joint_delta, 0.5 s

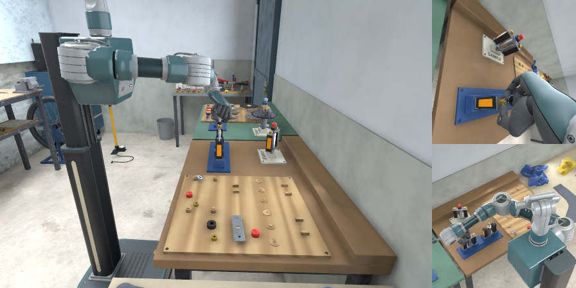R joints 85 -19 -101 72 66 -116 115, 444 178 107, -19 -29 -94, 84 -55 0, 4, tips 15 33 106, 18 59 107, 6 45 63, -10 43 56, -22 41 51. Torso joints 733. Base. Camera 498 -869 440, -6 92 -38, 100 7 1

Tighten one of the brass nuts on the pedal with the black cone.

R496529506572434527414504t502498501i500503500m500500506r500499504l500499504 T499 B500500500
